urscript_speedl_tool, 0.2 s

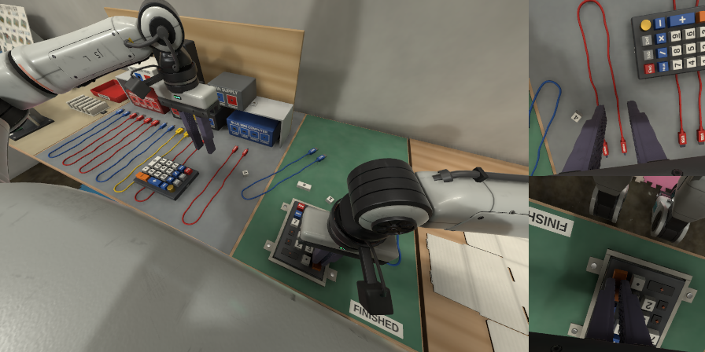R 123 414 97, 0 100 1, -97 0 25, 7. L -164 332 366, 0 100 0, -91 0 41, 30. Base. Head 25 52. Camera 460, 0 79 62, 100 0 0

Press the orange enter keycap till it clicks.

speedl(in_tool([0.000, 0.000, -0.070, 0.00, 0.00, 0.00]), a=5) # right
rq_move(238) # right
speedl(in_tool([0.000, 0.000, 0.000, 0.00, 0.00, 0.00]), a=5) # left
rq_move(195) # left
set_base([0.000, 0.000, 0.00])
set_head([0.00, 0.00])
